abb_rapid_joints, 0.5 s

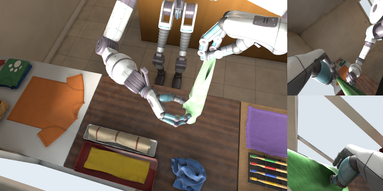R joints 76 21 -44 95 74 -32 66, 805 169 1125, -15 99 -9, 99 15 -1, 34, tips 22 31 153, 30 85 155, 6 85 155. L joints 133 40 -70 62 145 -93 -61, 757 184 1424, 0 -41 -91, 22 89 -41, 0, tips 14 -57 150, 30 -55 152, 7 -67 157. Torso joints 434. Base. Camera 1101 118 1812, -42 -17 -89, -26 96 -7
T_ROB_R: MoveAbsJ [76.4,20.7,-44.1,95.1,73.8,-32.3,66.0], vmax, fine, tool0;
T_ROB_R: g_MoveTo 34.0;
T_ROB_R: Set_thumb [21.5,30.7,153.0];
T_ROB_R: Set_index [29.9,85.5,154.9];
T_ROB_R: Set_middle [6.2,84.7,154.5];
T_ROB_L: MoveAbsJ [132.7,39.9,-69.7,62.5,144.5,-93.5,-61.0], vmax, fine, tool0;
T_ROB_L: g_MoveTo 0.0;
T_ROB_L: Set_thumb [14.5,-56.9,150.4];
T_ROB_L: Set_index [29.8,-55.4,152.4];
T_ROB_L: Set_middle [7.0,-66.5,157.4];
Set_torso [434.5];
Set_base [0.0,0.0,0.0];

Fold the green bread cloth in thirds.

T_ROB_R: MoveAbsJ [73.3,20.0,-42.1,99.5,58.4,-33.1,78.4], vmax, fine, tool0;
T_ROB_R: g_MoveTo 23.0;
T_ROB_R: Set_thumb [21.6,34.9,153.0];
T_ROB_R: Set_index [29.9,77.8,154.9];
T_ROB_R: Set_middle [6.2,78.2,154.6];
T_ROB_L: g_MoveTo 0.2;
T_ROB_L: Set_thumb [24.2,-79.6,140.6];
T_ROB_L: Set_index [28.1,-40.9,145.3];
T_ROB_L: Set_middle [6.7,-51.1,149.0];
